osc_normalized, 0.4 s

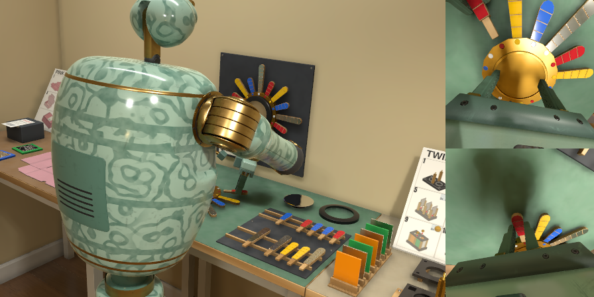R 518 29 30, -14 22 -97, -83 -55 0, 19. L 443 142 28, 0 0 -100, -100 9 0, 81. Base. Camera -728 -812 667, 76 56 -31, 60 -80 5

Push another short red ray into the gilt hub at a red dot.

[-0.019, 0.022, -0.073, 0.000, 0.001, 0.014, 0.99, 0.000, 0.000, 0.000, 0.000, 0.000, 0.000, -0.58, 0.000, 0.000, 0.000]
